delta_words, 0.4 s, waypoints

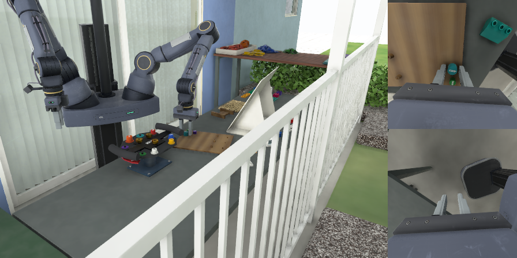R -523 438 1084, 0 100 0, -20 0 98, 27. L -37 571 1312, 0 100 0, -93 0 36, 32. Base. Camera 597, 0 39 92, 100 0 0

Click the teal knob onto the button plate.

R left 1 L right 0 tipaway 0 close 32 B500500500
